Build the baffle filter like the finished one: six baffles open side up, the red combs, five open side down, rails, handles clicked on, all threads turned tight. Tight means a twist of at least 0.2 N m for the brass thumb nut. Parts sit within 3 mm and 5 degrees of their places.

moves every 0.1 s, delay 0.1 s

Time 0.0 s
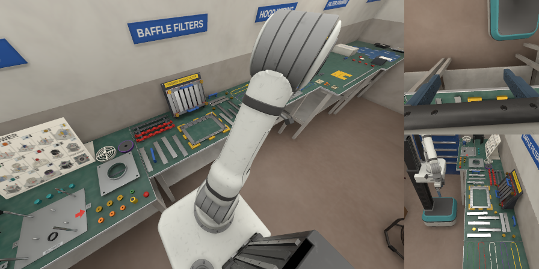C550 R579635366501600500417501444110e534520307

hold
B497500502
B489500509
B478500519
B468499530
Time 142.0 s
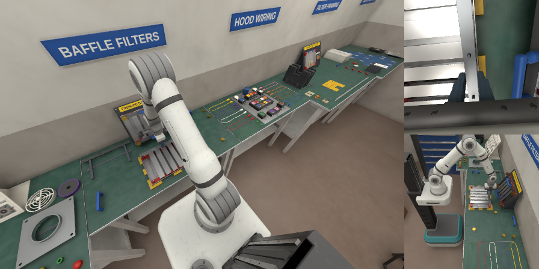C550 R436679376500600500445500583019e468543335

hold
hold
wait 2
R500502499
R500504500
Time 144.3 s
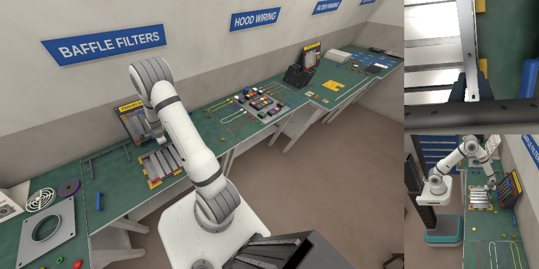C550 R436684376500600500445500583019e466547338

hold
hold
hold
R501494500
R500486500
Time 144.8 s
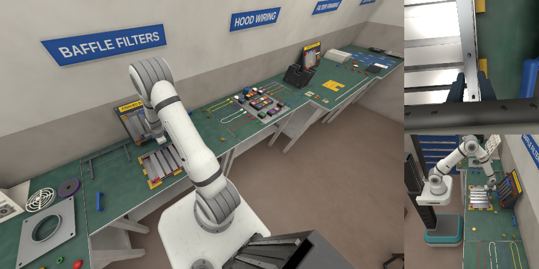C550 R436684376500600500445500583023e466547338

R495475496
R485465492
R473469485
R461483479500500500509
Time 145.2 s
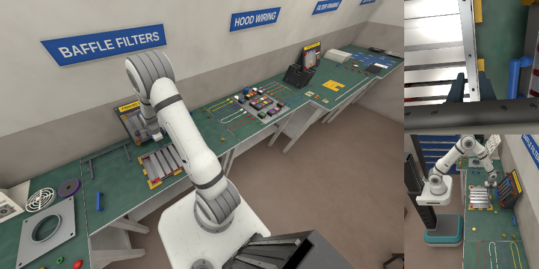C550 R432673374500600500445500583023e468541332

R454497475
R452502474501500501500
R452503474
R452503474
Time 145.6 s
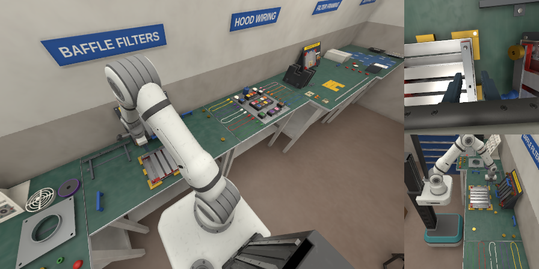C550 R413671364499600501445499583032e460541325

R451504477
R450504481
R449504488
R447504497501500501500
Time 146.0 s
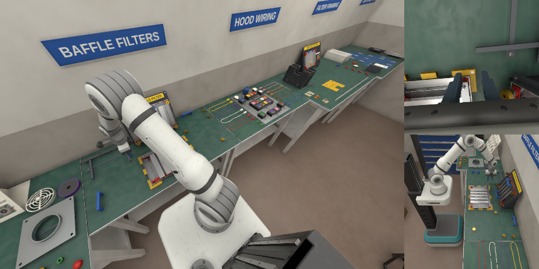C550 R392672355499600501445498583032e449547320

R447505507
R449504515
R450504520
R451504523
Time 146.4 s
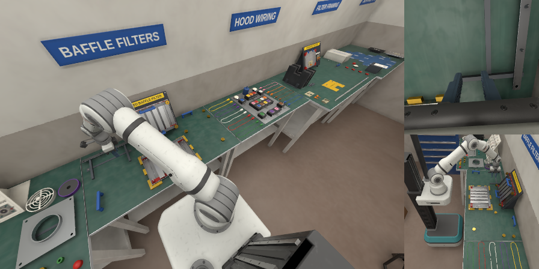C550 R369674359499600502445498583032e438560320

R452504524501500501500
R453503524
R460503520
R471502515
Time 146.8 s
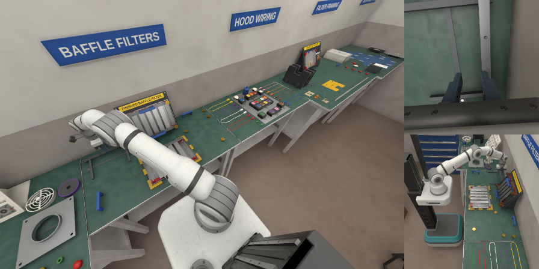C550 R350676368499600503445497584032e428582324

R483500509
R493499504
hold
hold
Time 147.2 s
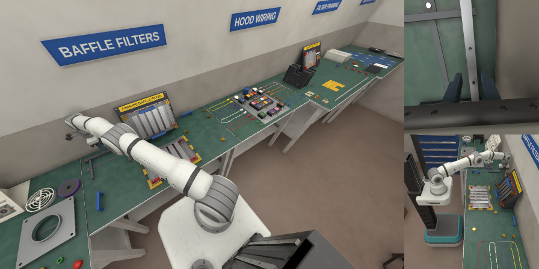C550 R344676371499600503445497584032e425599326

hold
hold
R500505500
R500512500
R499522501
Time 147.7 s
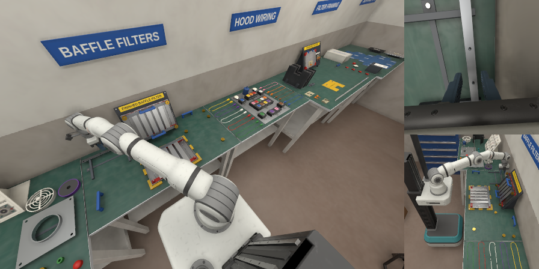C550 R344677372498600503445496584032e424599326

R499527501501500501500
R500523501
R500515500
R500507500
